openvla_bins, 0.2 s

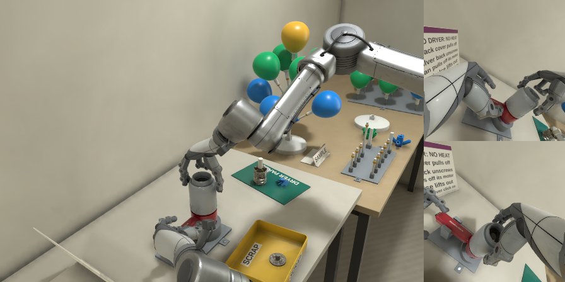R -26 114 1001, 4 89 46, -87 -19 45, 82, tips 11 2 134, 26 100 136, 7 100 135, -11 43 71. L -63 193 895, 28 -13 95, 96 10 -27, 30, tips 13 -19 134, 16 -82 135, 7 -47 81, -11 -43 72. Base. Camera 735, -4 -89 -46

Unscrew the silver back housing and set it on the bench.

128 128 128 132 202 165 200 128 128 128 128 128 128 128 128 128 128 128 128 128 128 128 128 128 128 73 128 128 128 128 128 128 128 128 128 128 128 128 128 128 128
